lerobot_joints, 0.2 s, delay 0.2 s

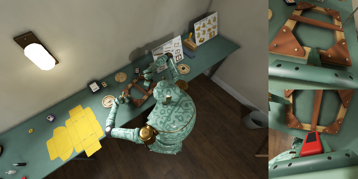R joints 113 45 -81 133 -115 120 33, 371 -159 978, 0 0 -100, 27 -96 0, 42. L joints 84 32 -90 92 -81 50 -68, 510 -13 813, -8 -76 -65, -99 11 -1, 0. Torso joints 221. Base. Camera 20 371 1999, 37 -36 -86, -79 -61 -9
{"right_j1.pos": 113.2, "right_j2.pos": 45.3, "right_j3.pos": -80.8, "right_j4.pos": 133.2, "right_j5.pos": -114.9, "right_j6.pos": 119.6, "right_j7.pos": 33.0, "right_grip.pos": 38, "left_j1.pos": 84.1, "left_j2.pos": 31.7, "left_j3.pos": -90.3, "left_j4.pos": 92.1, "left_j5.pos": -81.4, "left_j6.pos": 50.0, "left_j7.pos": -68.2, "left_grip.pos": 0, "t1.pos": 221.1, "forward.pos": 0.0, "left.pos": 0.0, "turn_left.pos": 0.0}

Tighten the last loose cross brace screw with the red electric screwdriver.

{"right_j1.pos": 112.0, "right_j2.pos": 45.5, "right_j3.pos": -81.6, "right_j4.pos": 133.7, "right_j5.pos": -116.0, "right_j6.pos": 118.6, "right_j7.pos": 33.6, "right_grip.pos": 29, "left_j1.pos": 84.0, "left_j2.pos": 31.5, "left_j3.pos": -90.6, "left_j4.pos": 91.8, "left_j5.pos": -81.6, "left_j6.pos": 50.0, "left_j7.pos": -68.2, "left_grip.pos": 0, "t1.pos": 221.0, "forward.pos": 0.0, "left.pos": 0.1, "turn_left.pos": 0.0}
